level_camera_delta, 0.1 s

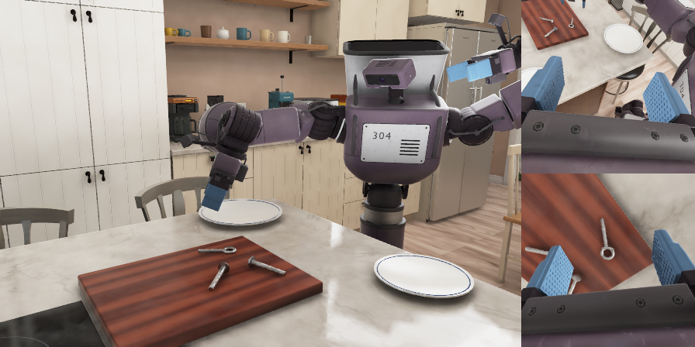R -105 257 892, -38 92 -6, -7 4 100, 94. L 494 -14 1056, -95 30 1, 1 2 100, 94. Camera 405, 0 22 97, 100 0 0

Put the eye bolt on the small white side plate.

R497505495502502504500 L500501499500500500500
